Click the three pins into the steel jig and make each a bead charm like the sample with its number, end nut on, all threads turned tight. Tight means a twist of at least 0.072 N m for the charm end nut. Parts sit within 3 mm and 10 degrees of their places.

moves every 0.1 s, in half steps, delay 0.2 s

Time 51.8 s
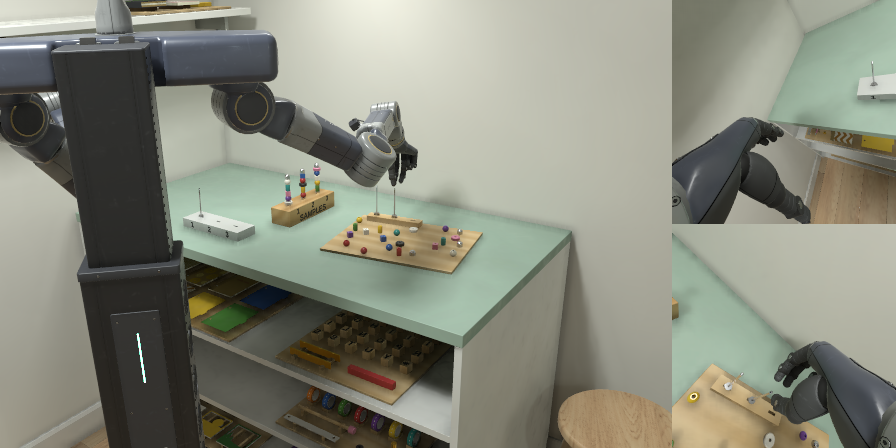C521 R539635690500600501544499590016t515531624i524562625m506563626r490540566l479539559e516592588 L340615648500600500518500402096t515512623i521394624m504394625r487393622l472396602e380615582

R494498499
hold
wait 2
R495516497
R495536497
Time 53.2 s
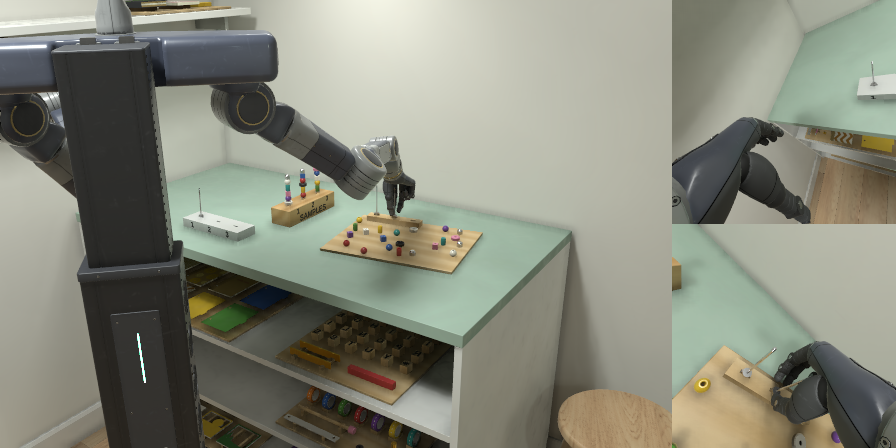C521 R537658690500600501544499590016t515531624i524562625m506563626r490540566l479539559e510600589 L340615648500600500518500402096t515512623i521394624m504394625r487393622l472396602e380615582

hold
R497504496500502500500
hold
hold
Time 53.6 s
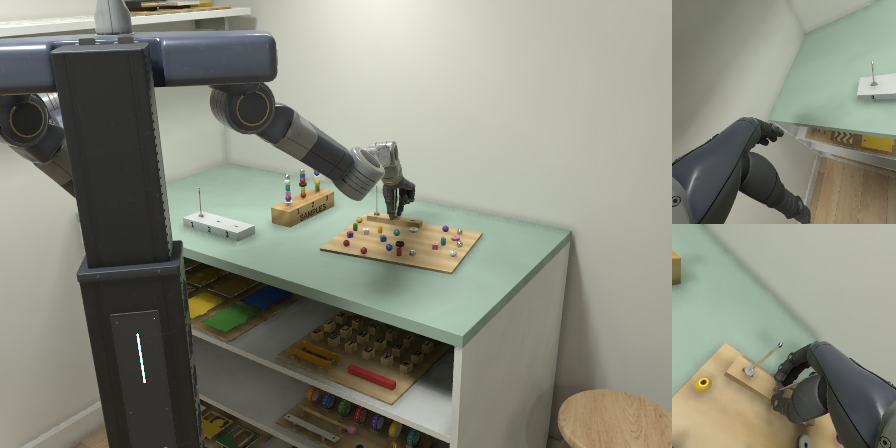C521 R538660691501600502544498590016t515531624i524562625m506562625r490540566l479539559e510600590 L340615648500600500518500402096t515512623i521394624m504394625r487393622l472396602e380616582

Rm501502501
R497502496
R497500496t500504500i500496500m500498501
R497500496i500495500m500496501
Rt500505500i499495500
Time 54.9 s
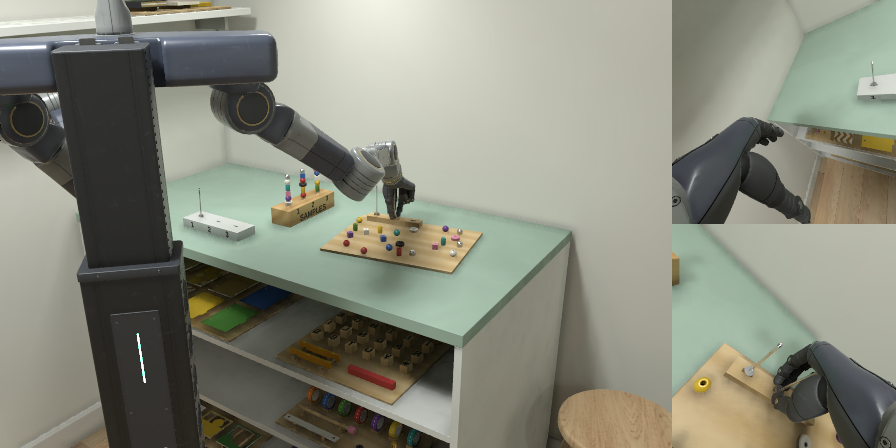C521 R538660691501600502545498589008t515534624i524556625m507557625r490540564l478539558e510601589 L340615648500600500518500402096t515512623i521394624m504394625r487393622l472396602e380615582

R500500498t500506498i499497499r500500497l500500498
R500496498l500500498
R500490498
R500484498r500501499l500501499
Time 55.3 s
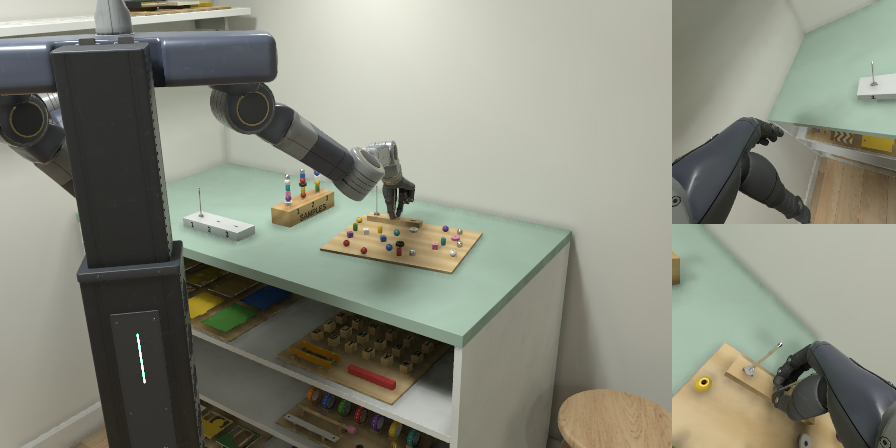C521 R537660690501600502545498589007t515534624i523556625m506557625r490540561l479540555e510601589 L340615648500600500518500402096t515512623i521394624m504394625r487393622l472396602e380615582

hold
hold
Rr499501499l500501499
hold
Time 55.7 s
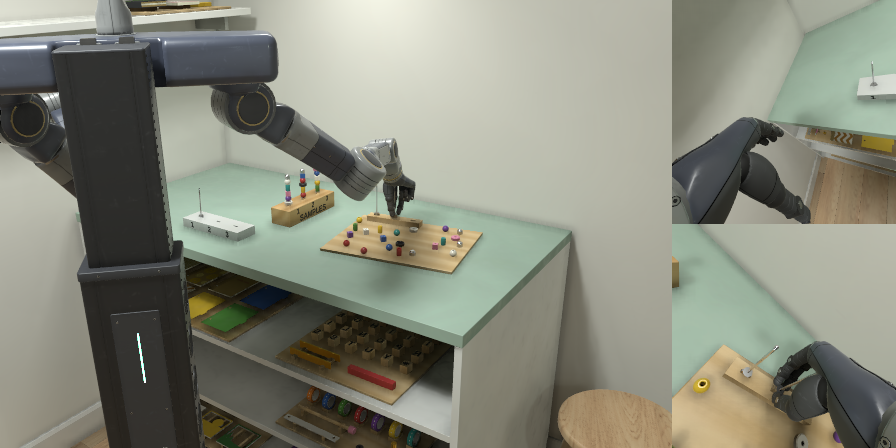C521 R538658690501600502545498589007t515534624i523556625m506557625r491541559l479540554e510600589 L340615648500600500518500402096t515512623i521394624m504394625r487393622l472396602e380615582

R498496498
R497486496t500507498r500501499
R497474496
R497462496
R497456496l500500499
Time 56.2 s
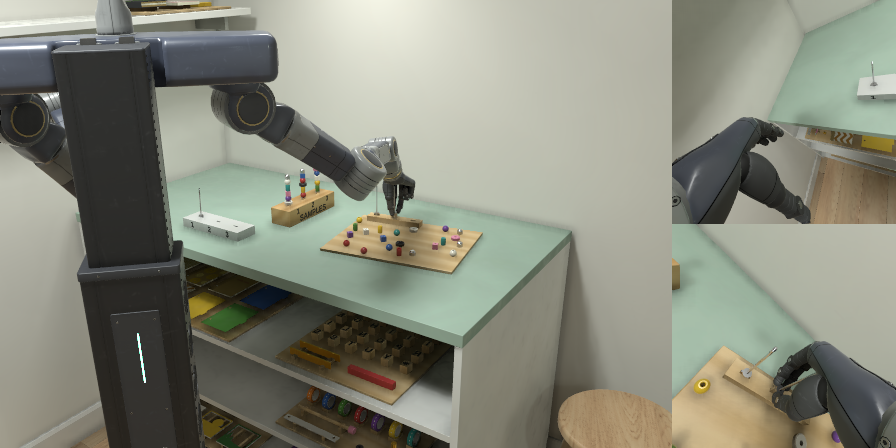C521 R537657690501600502545498589007t515535624i523556625m506557625r490542558l478541553e510600589 L340615648500600500518500402096t515512623i521394624m504394625r487393622l472396602e380615582

R494446499500500498500
R490438499498500498500e514476502
R486434498498502498500e515474504
R479436497497502496500e511478504
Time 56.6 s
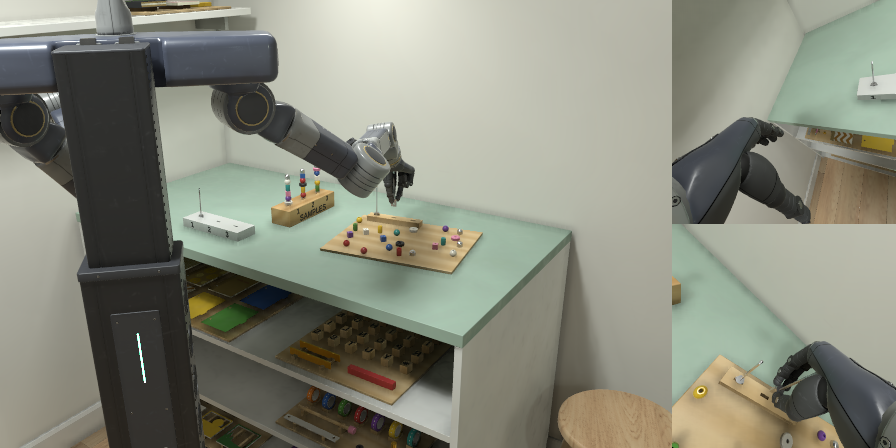C521 R537646690501600502545498589007t515535624i523556625m506557625r490542558l478541552e512598588 L340615648500600500518500402096t515512623i521394624m504394625r487393622l472396602e380615582

R469444496e507484505
R461452498498502498500e505486507
R453460497498502498500
R443468496497502496500
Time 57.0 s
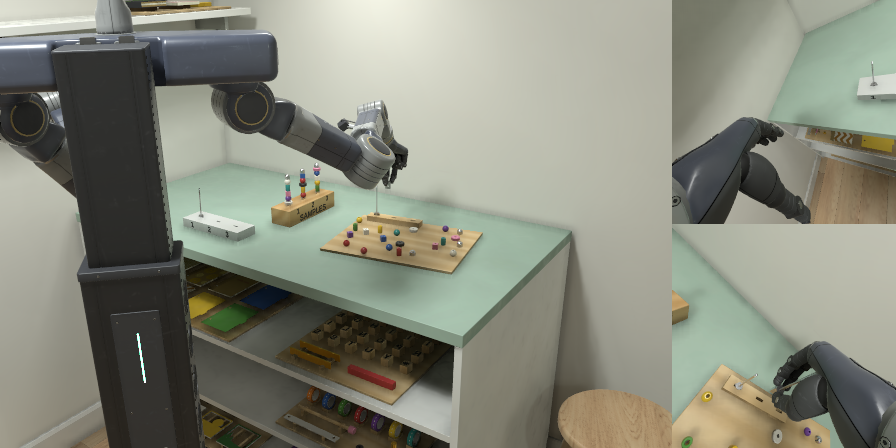C521 R532634690503600500546498589007t515535624i523556625m506557625r490542558l478541552e515594588 L340615648500600500518500402096t515512623i521394624m504394625r487393622l472396602e380615582

R437478497
R433484498498502498500t499507498
R429488496498502498500e493498519
R429490496497502496500
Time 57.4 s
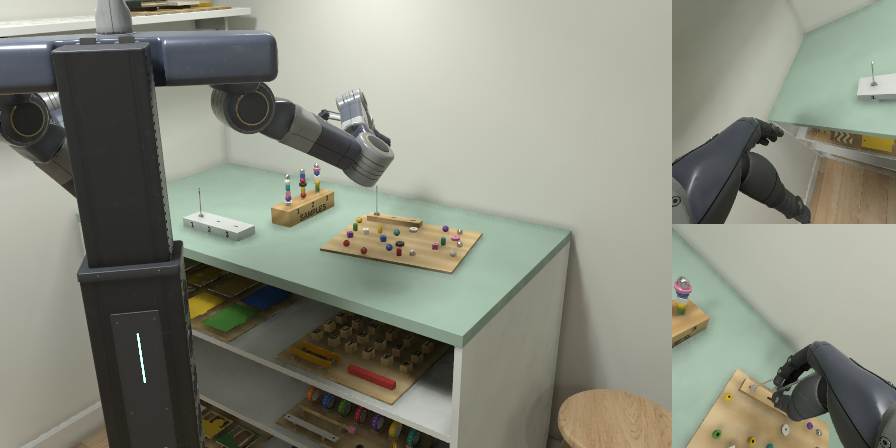C521 R519628690505600499547499588007t515535624i523556625m506557625r490542558l478541552e515593590 L340615648500600500518500402096t515512623i521394624m504394625r487393622l472396602e380615582

R431490496
R429490496498502498500
R429492496498502498500
R431492496497502496500e484494531
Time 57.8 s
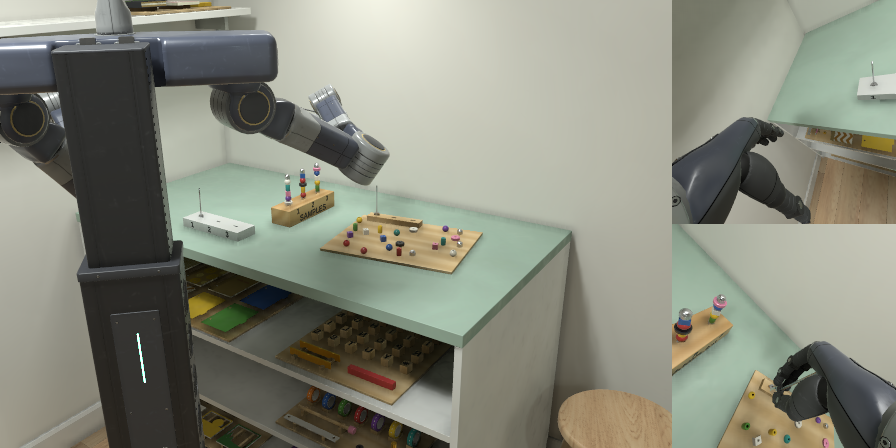C521 R504626689507600497549499587006t514535624i523556625m506557625r490542558l478541552e513593594 L340615648500600500518500402096t515512623i521394624m504394625r487393622l472396602e380615582

R431490496e483490535
R431490498500502498500e479494535
R429490496498502498500e475496538
R429490496497502496500e472494541
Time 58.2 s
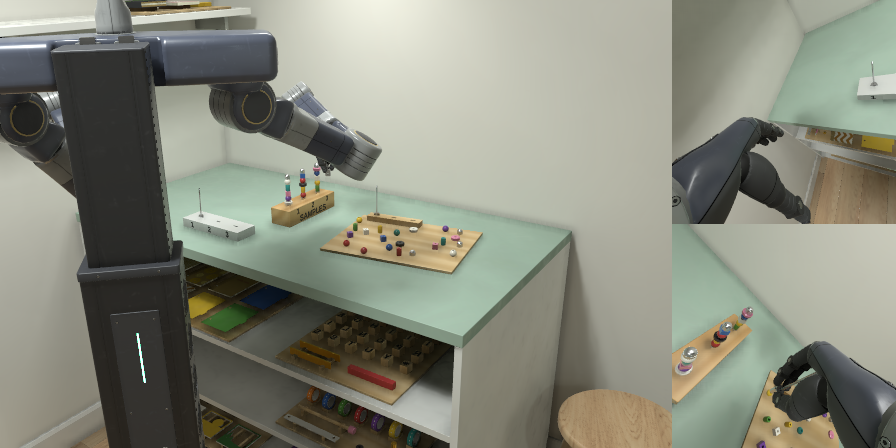C521 R488624689509599496550499586006t514535624i523556625m506557625r490542558l478541552e509593600 L340615648500600500518500402096t515512623i521394624m504394625r487393622l472396602e380615581

R431490496497502496500e470492541
R431492496498502498500e468492541
R429492496498502498500e463494540
R429492496497502496500e459494540
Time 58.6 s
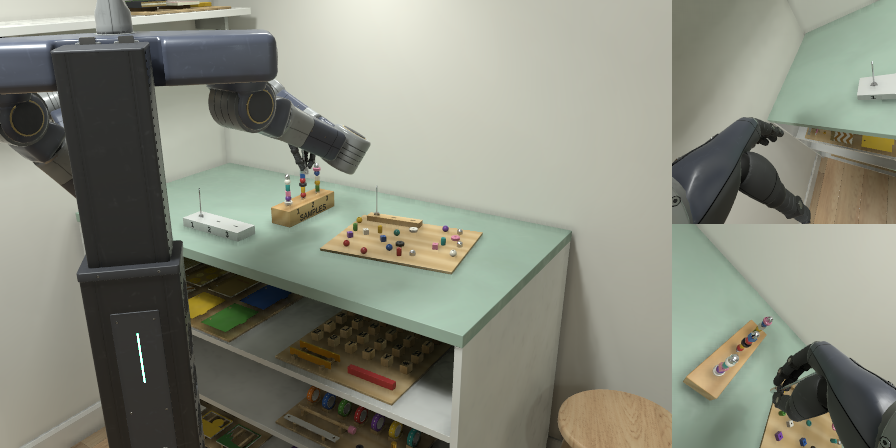C521 R473622689511599494552499586006t514535624i523556625m506557625r490542558l478541552e503592609 L340615648500600500518500402096t515512623i521394624m504394625r487393622l472396602e380615581

R431494498499502496500e458492541
R431498498500502498500e457492537
R431504496498502498500
R431512496497502496500
